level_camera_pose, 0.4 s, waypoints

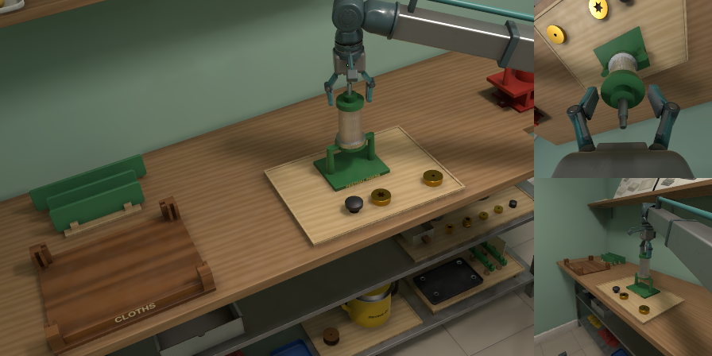R 120 807 1257, 0 100 0, -100 0 -1, 79. Camera 1035, -6 63 77, 99 10 0
R530702564500600500400500499079

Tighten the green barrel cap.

R530702565500600500445500416079
